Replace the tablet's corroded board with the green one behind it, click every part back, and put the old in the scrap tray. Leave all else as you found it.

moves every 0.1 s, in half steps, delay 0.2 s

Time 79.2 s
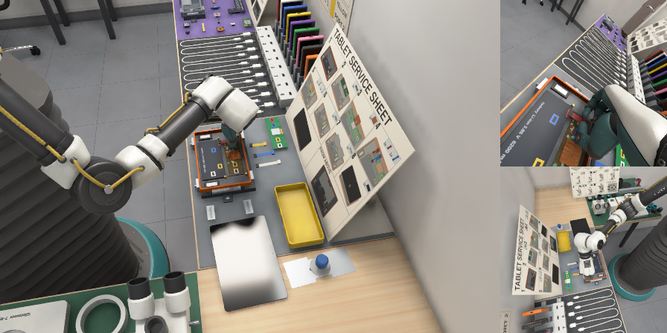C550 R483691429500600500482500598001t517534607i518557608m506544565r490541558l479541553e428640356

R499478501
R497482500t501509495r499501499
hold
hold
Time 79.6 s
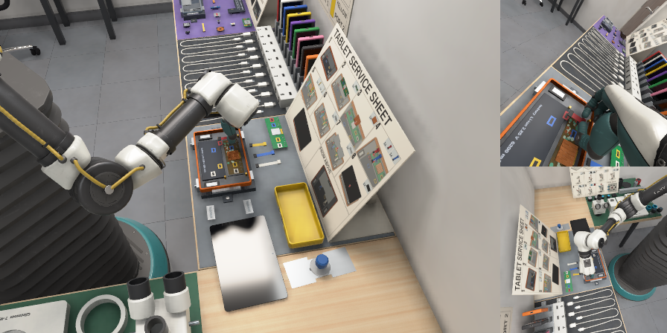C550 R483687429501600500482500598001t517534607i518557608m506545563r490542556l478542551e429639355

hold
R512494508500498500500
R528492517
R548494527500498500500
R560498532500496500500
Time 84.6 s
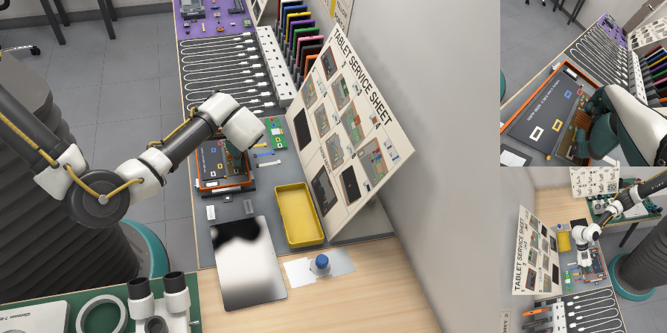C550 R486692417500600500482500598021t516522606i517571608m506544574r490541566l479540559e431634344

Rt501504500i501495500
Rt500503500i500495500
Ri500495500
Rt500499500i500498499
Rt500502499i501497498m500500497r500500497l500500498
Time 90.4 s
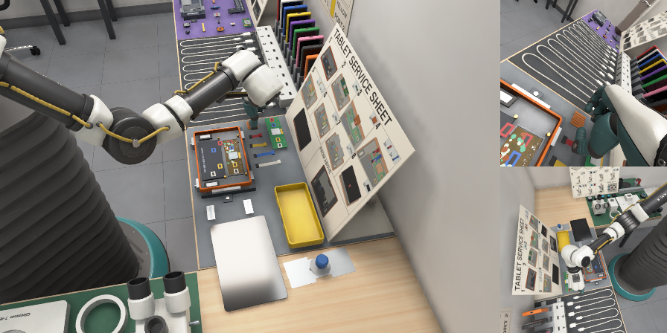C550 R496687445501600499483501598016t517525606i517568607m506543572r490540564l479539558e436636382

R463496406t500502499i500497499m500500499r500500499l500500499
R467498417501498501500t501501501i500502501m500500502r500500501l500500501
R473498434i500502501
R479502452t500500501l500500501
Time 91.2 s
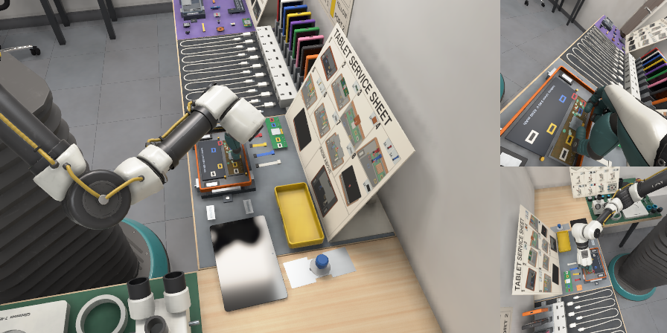C550 R486687417500600500482500598015t517525607i517569608m506543574r490541566l479539560e433632343

hold
hold
R499510501
R499524501
R499528501
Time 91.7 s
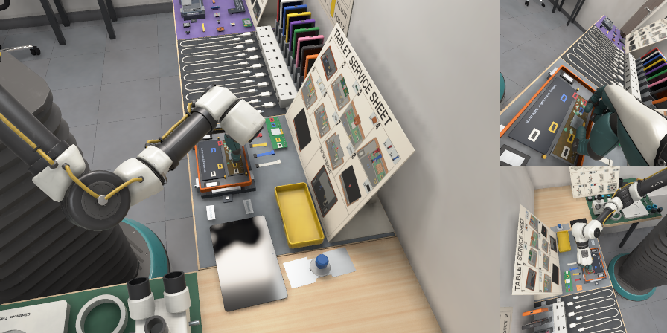C550 R486687417500600500482500598015t517525607i517569608m506543574r490541566l478539560e433632342

R499522501
R499510501499500499500
R497502500
hold
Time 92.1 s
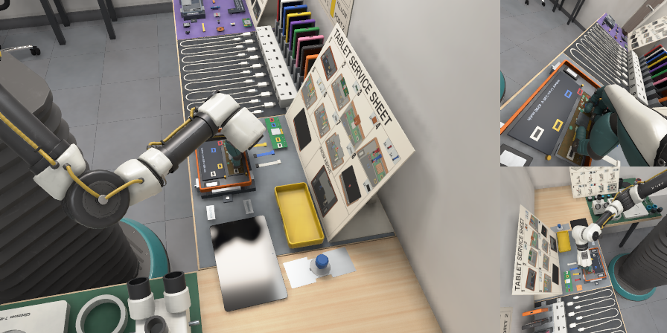C550 R486693417500600500482500598015t517525606i518568607m506543574r490541566l478539560e431634344

Rt501505500i500496501
hold
Ri500496501
Rt500498500i501496501
Ri501495501
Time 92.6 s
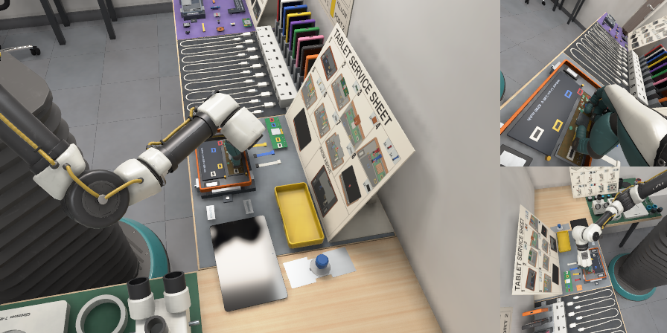C550 R486693417500600500482500598012t517528607i518566607m506543574r490541566l478539560e431635345

hold
Rt500501499i500499499
Rt500504498i500498498m500500497r500500498l500500498
Rt500504499r500500497l501500497
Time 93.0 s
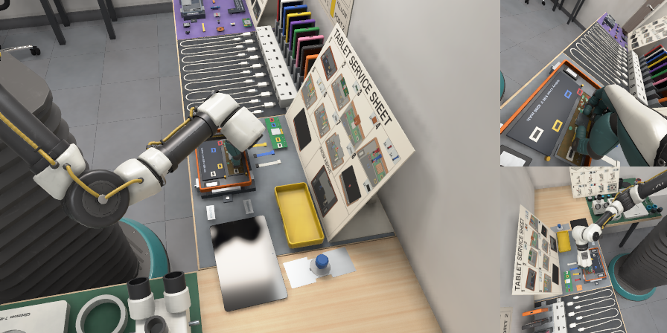C550 R486693417500600500482500598011t517526607i518562608m506543574r490541566l478539560e431635345

Rt500504499i500496499m500500497
Rm500500497r500500497l501501497
R497496500m500500497r500500497
R499492501m500500497l500500498
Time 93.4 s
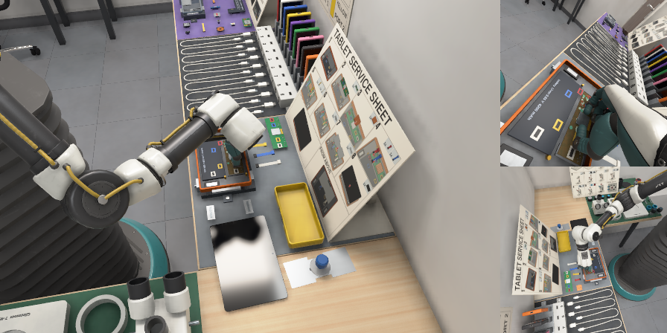C550 R486693417500600500482500598010t517529606i518564607m506543571r490540563l479539557e431635345

R499488501m500500497r500500497l500500498
R499484501
R497480500t500503498i501494497m500500497r500500497l500501498
R497478500
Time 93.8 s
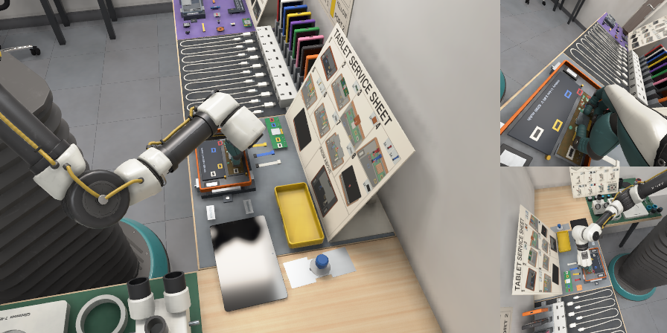C550 R486692417500600499482501598009t517529607i518563608m506543568r490540561l479540555e431634344

R499474499m500500497r499501498l500501498
R497474500
R499482501
Ri501495498m500501499r500501499l500501499
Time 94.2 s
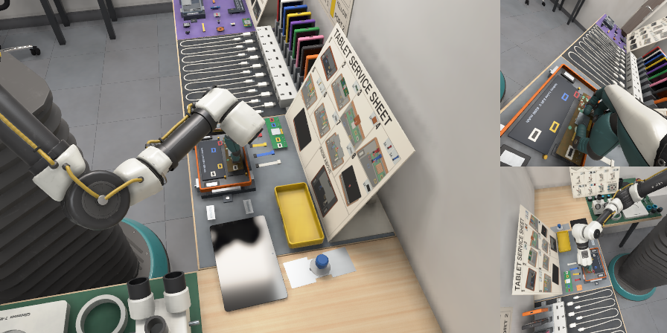C550 R486688417500600500482501598009t518529607i518563608m506544565r490541558l479541552e433632342

hold
hold
Rr500502499
R499496499
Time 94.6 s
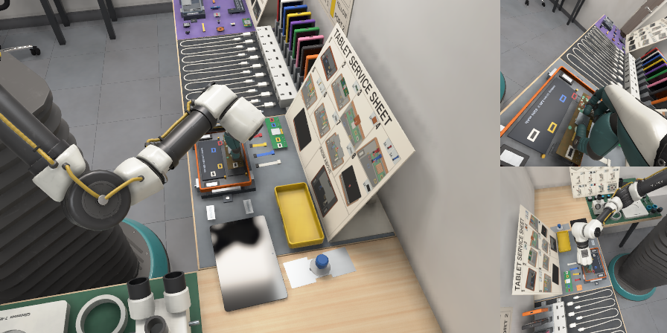C550 R486686417500600499482501598010t518529607i518563608m506544563r490542556l478542551e433632341

R506492490
R516490479
R528492466
R538494454
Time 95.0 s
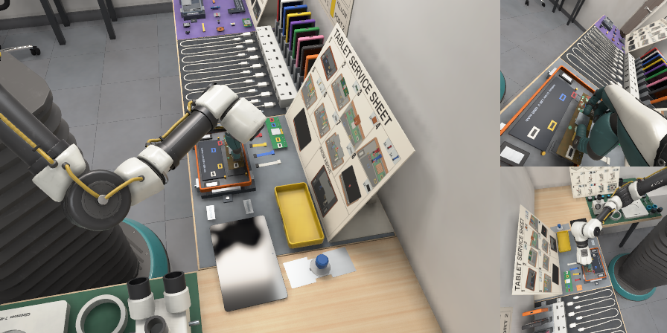C550 R487686415500600500482500598010t518529607i518563608m506544563r490543556l478542551e434631341

R550496440500498500500
R558496431
R562496427
R564494425499498499500
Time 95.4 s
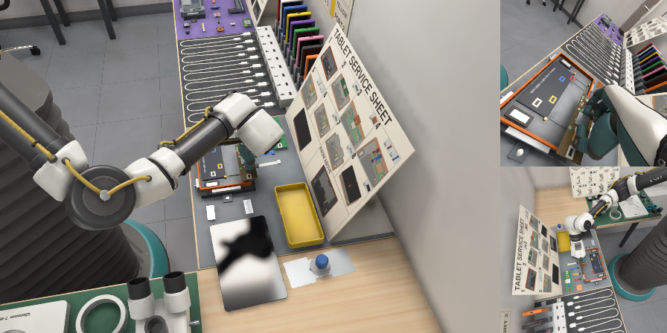C550 R496685405500600500481500598010t518529607i518563608m506544563r490543556l478542551e438624337

R562494424
R563496423
R561496428
R556496434
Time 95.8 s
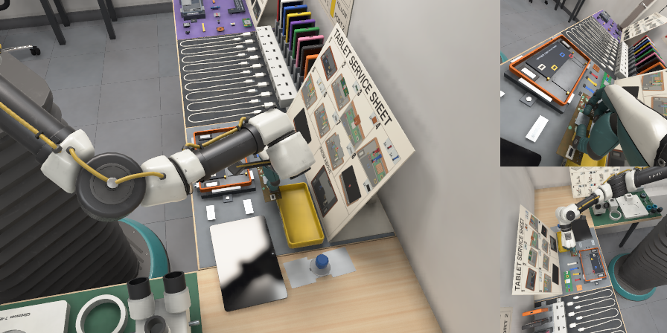C550 R509685389500600499480501598010t518529607i518563608m506544563r490543556l478542551e444618337

R545498446
R533500457
R521502470
R509504484
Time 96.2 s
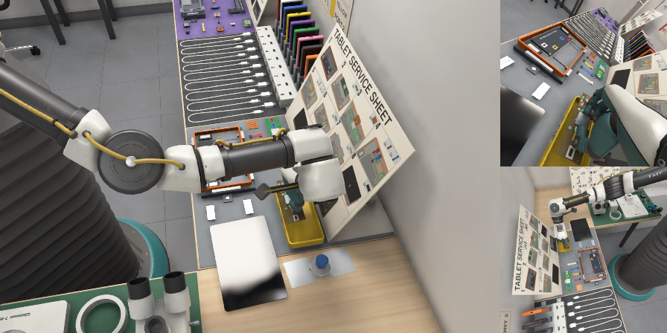C550 R521685376500600500480500598010t518529607i518563608m506544563r490543556l478542551e452614347

R496502499e529470555
hold
hold
R493494499499500499500
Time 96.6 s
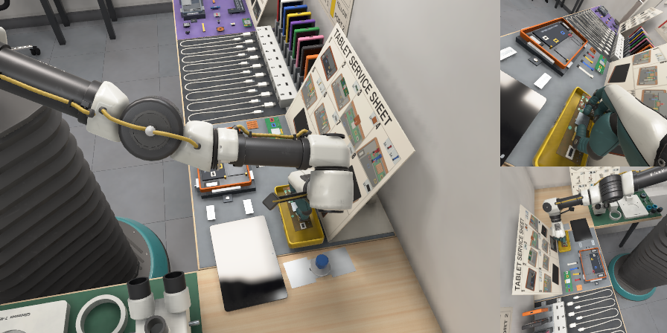C550 R524687373500600500480500598010t518529607i518563608m506544563r490543556l478542551e459608360

R493494499
R492496501
R492506501e498520493
R492524501e495540488
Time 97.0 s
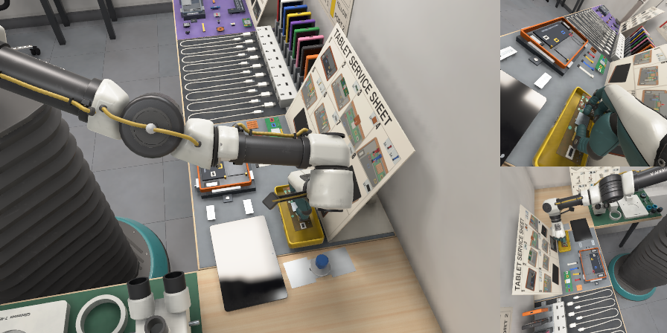C550 R524687373501600499480501598010t518529607i518563608m506544563r490543556l478542551e459607361

R492538501e498552490
R494536500500500500500e498552487
R496522502t498503498i501494497m500501500e493550475
Re493530478
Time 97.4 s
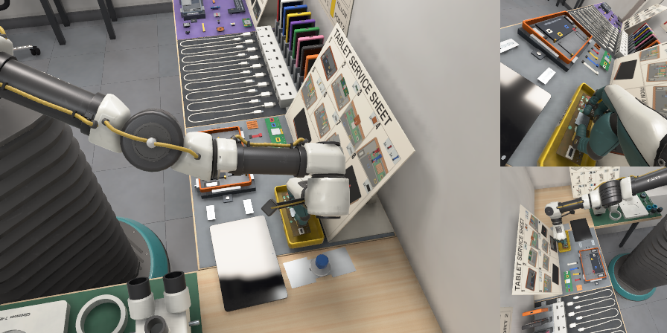C550 R523694373500600499480501598010t518529607i518564608m506544563r490543556l478542551e458614359

hold
hold
hold
hold
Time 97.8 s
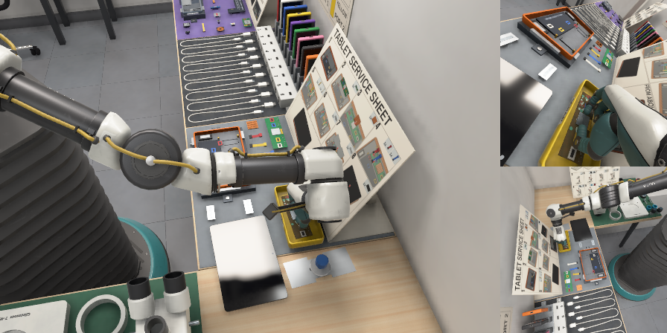C550 R524696373500600499480501598010t516529607i518564608m506545563r490543556l478542551e457621355

hold
hold
R493496502t500502498i501496498
Rt500501500i500499500
Rt500499500i500501500
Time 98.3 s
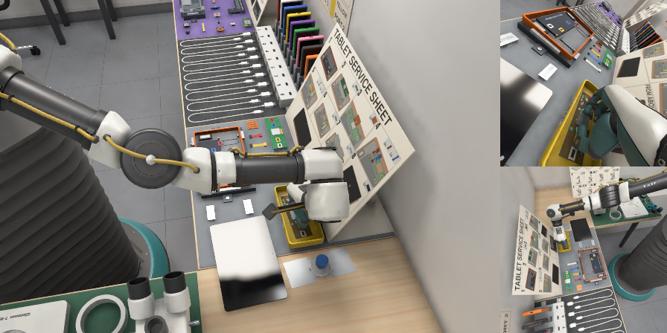C550 R523696373500600499480501598010t516529607i518564608m506545563r490543556l478542551e457621355

Rt499496501i499503500
Rt499495501i499504500
Rt500497500
R493496499i500503500
Rt500499499
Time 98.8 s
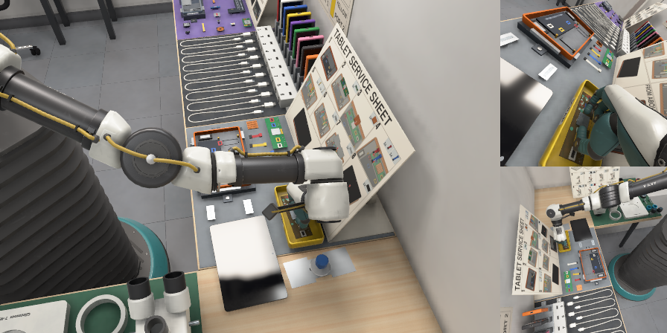C550 R523696373500600499480501598014t516526607i517566607m506545563r490543556l478542551e457621356

hold
hold
Ri500501501
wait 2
R493490502e505492507
R493476502e505476510
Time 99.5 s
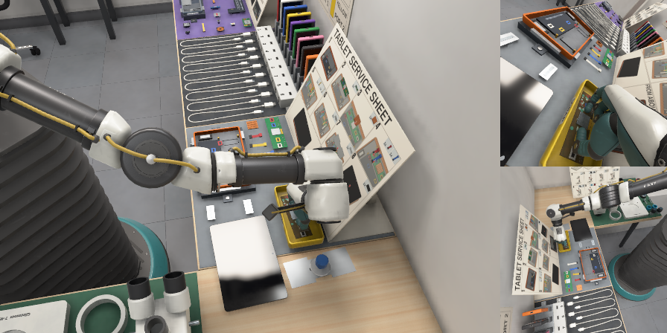C550 R523696373500600499480501598017t516524606i518568607m506545563r490543556l478542551e457621356

R495458503m500500501e507454517
R494448500t501501500m500499505r500499502l500500503e510438525
R492454501m500500506r500498506l501498505e515434532
R489472501m500500506r500498504l501497506e511452526
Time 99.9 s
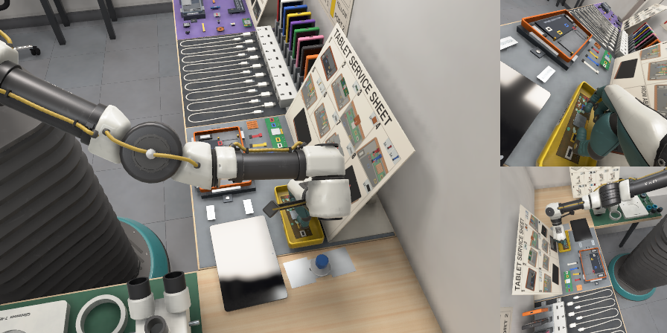C550 R524693373500600499480501598018t516524606i517569608m506545563r490543556l478542551e457616357

Rm500500506r500498506l500499503
Rm500499505r500499505l500500502
Rr500499505l500500502
Rm500499502r500500502
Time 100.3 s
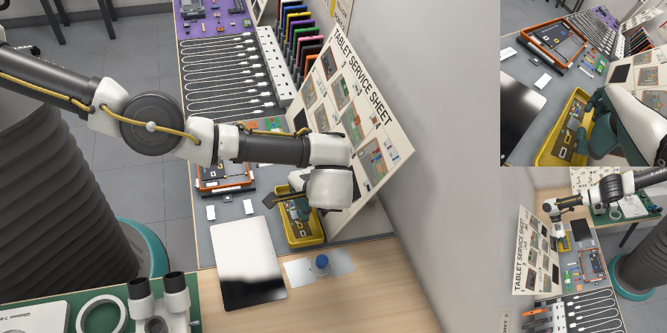C550 R523687373500600499480501598017t516525606i517569608m506545570r490541561l479540556e459607362

R492492501r500500501
Rr500500501l500500501
R492490512e484522473
R489488525e472536456
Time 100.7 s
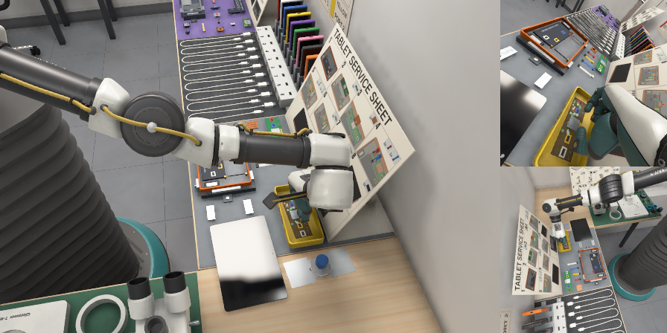C550 R523687373500600499480501598016t517525606i517569608m506543574r490540565l478540558e459607361

R484490542501500499500l501499501
R482490562503500497500
R481492585501500496500
R479496602502500494500
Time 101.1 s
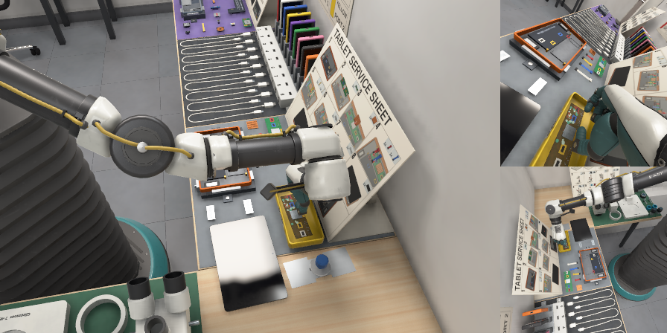C550 R522686379501600499480501598016t517525606i517569608m506543574r490540566l479539559e455613355

R481496612502502494500
R481496614502502494500
R483494616
R481496614501502496500
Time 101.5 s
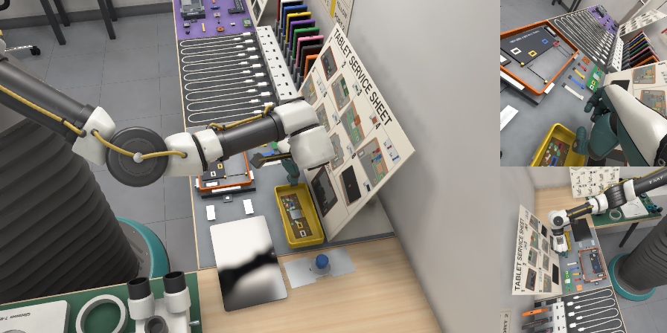C550 R519686400504600500481501598016t517525606i517569608m506543574r490540566l479539560e450620356

R481494612502502494500
R481496612502500494500
R482496599501500496500
R484500587501500496500
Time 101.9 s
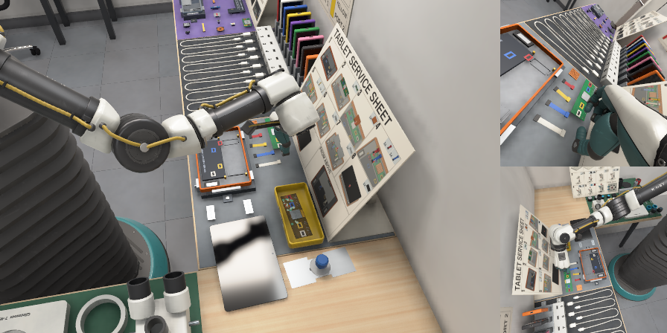C550 R516686423508600501482500598016t517525606i517569608m506543574r490540566l479539560e447626369

R488506564501502496500
R492514539
R495516517
R496508507
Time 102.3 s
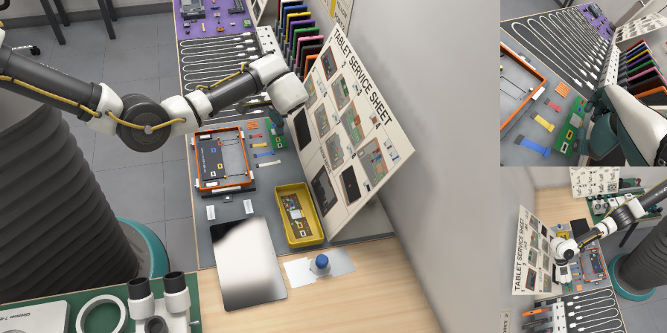C550 R514688440510600502482500598016t517525606i517569608m506543574r490540566l479539560e445627383

hold
hold
R500508497
R502522494
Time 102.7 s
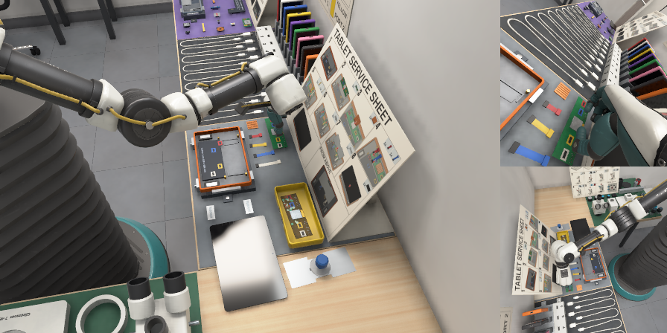C550 R514690441510599502482500598016t517525606i517569608m506543574r490540566l479539560e445627386

R503526497501500499500
R499520499
R497510500
hold
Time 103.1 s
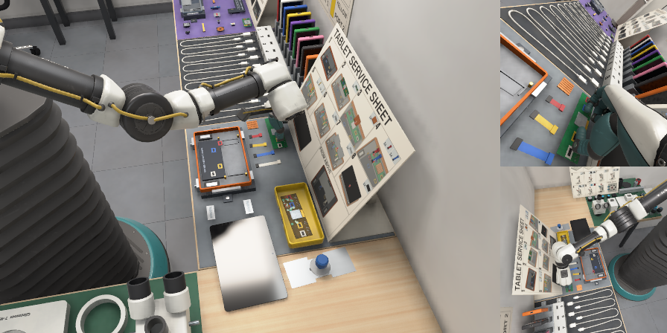C550 R515695441510599502482500598016t517525606i517569608m506543574r490540566l479539560e446626388

hold
Rt501505500i500495500
hold
hold
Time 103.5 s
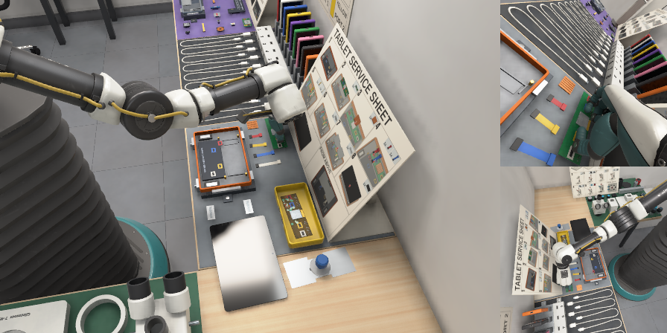C550 R515695441511599503482499598015t517525606i518569607m506543574r490540566l479539560e446625389

Rt500498500i500496501
Ri501496501
Rt500500499i500499499r500500499
Rt500503498i500498498m500500497r500500497l500500498
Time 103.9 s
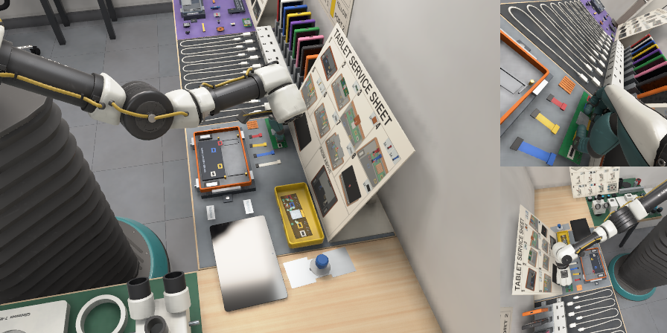C550 R515695441510599503482499598010t517528606i518564608m506543574r490540566l479539560e446625389

Ri500498498l501500497
Rt501504499i501496499m500500497r500500497
R496492499m500500497r500500497l501501497
R497488500m500500497r500500497
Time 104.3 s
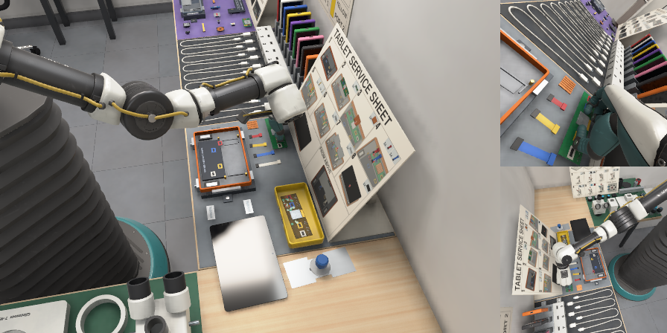C550 R515696441510599502482499598010t517529606i518564607m506543571r490540564l479539558e446625389

R496474499i501495498m500500497r500500497l500500498
R493460496t499503498m500500497r500500497l500500498
R479452481499500501500
R463452467499500504500m500500497r500501497l500501498
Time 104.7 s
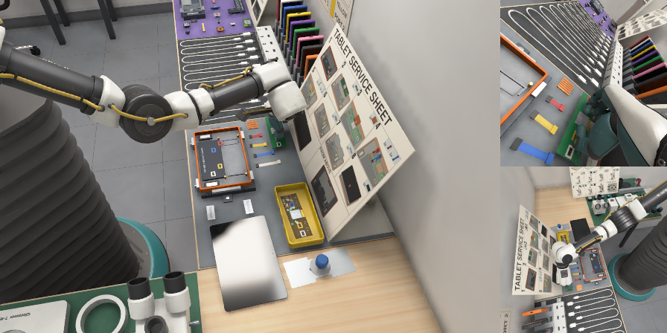C550 R515693441510599502482500598009t518529607i518563608m506543568r491540561l479539555e446626387

R437468450499500507500
R418484438498500509500i500495498m500500497l500501498
R410494433499500510500
R415496436499498510500m500501498r499501499l500501499
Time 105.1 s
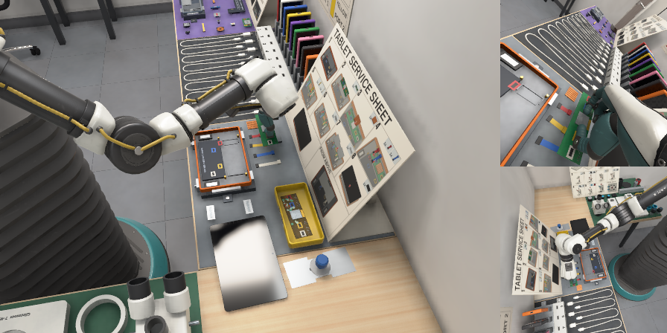C550 R506685433508600501482500598009t518529607i518564608m506544565r491541558l479540553e441632373

R427498443
R442502454499500507500
R460508467m500501500r500502499
R476514479499500504500
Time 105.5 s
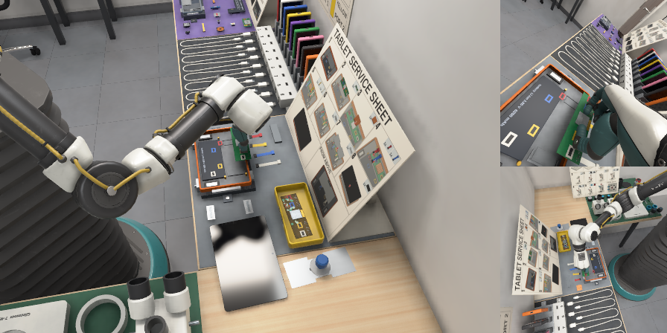C550 R489685420503600500482500598010t518529607i518564608m506544563r490541557l478541551e434634349

R487510491
hold
hold
hold
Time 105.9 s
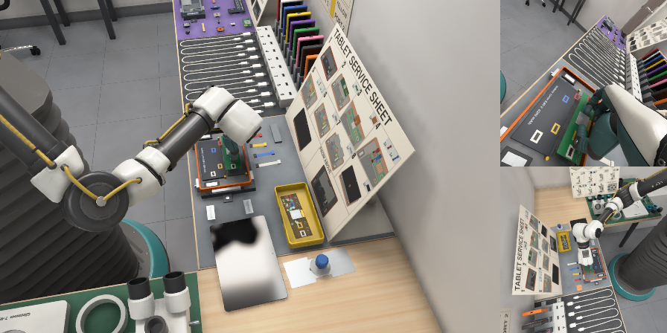C550 R485688417500600500482500598010t518529607i518564608m506545563r490543556l478541551e432632341

hold
hold
R500498503
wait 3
R501506501503498500500
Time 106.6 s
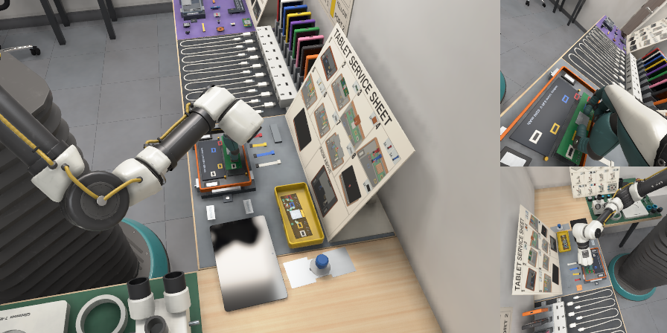C550 R485688417500600500482500598010t518529607i518564608m506545563r490543556l478541551e432632342

R507514504504498501500
R509516505504498501500
R507512504504498501500
R503510503503498500500
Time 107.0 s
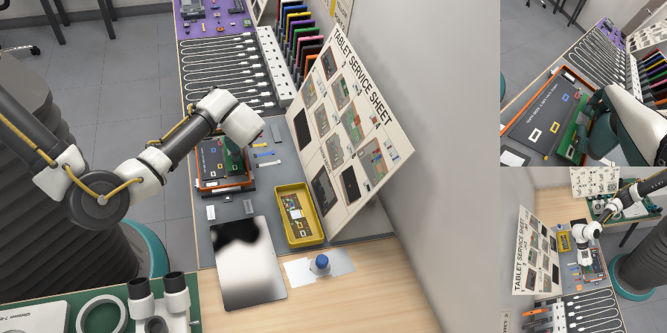C550 R486689417500600501481499598010t518529607i518564608m506545563r490543556l478541551e432633343

R500506500
R498504493
R499502489
R499500489496500499500
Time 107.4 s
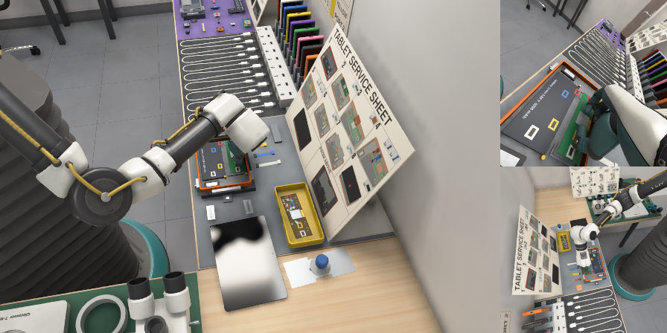C550 R487692418499600504480496598010t518529606i518564608m506545563r490543556l478541551e433634345

R497500495493500499500
R489500498
R482500500t499501499
R484502500499500499500
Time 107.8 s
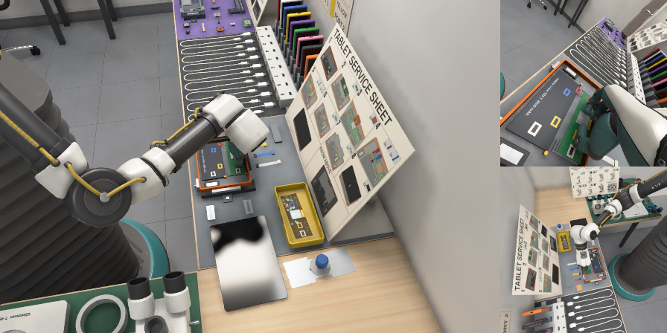C550 R487692416500600502480498598010t517530606i517565608m506545563r490543556l478541551e433633345

hold
R499500501t500502499
R501500501i501496498
Rt500501500i500498500
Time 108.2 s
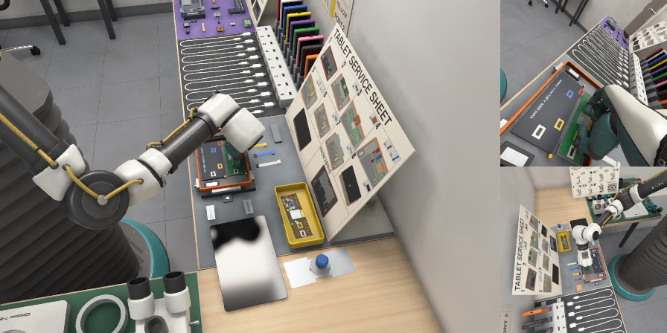C550 R485693416501600500480500598010t516529606i518564608m506545563r490543556l478541551e431634344

Rt500499500i500501500
Rt499497500i499504500
Rt499496500
hold
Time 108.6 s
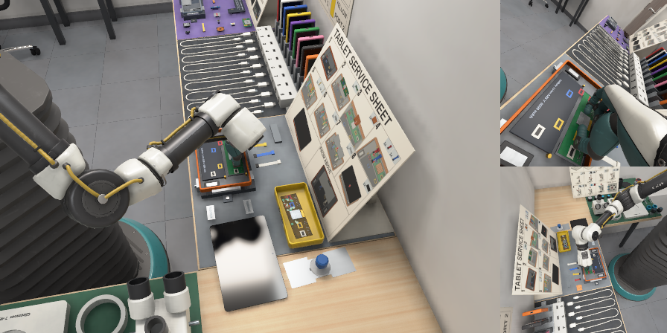C550 R486693416500600500479500598011t516529606i518564607m506545563r490543556l478541551e431634344

hold
Ri499502501
hold
Ri499502501
hold
Ri499502501
hold
Ri499502502
R499490501
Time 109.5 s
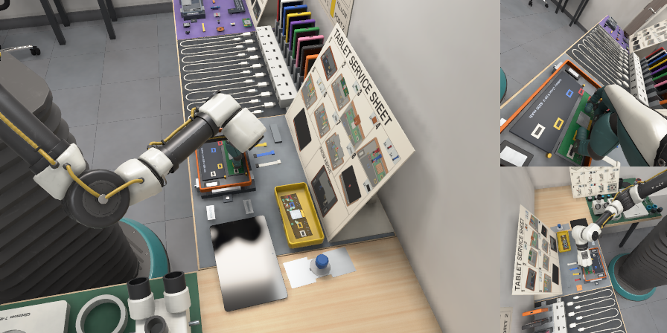C550 R486693416500600500479500598016t516525606i517568607m506545563r490543556l478541551e432634344

R499476504
R504468520i500501500m500499502r500499501l500499501
R514466542500502500500t501500500i500499499m500499505r500500503l500499504
R523474568t501497500i500502499m500500506r500499504l500499503
R527484588i500502499m500500506r500497504l501499506
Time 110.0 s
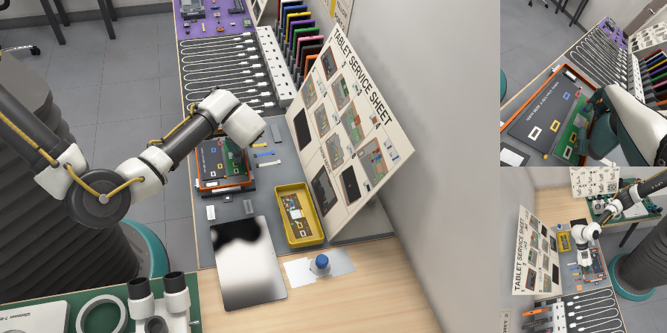C550 R486689418500600500479500598017t516525606i517570609m506545563r490543556l478541551e432633345

R527492599m500500506r500498506
R529494597499502499500m500499505
R528498586r500500504l500500502
R523506571
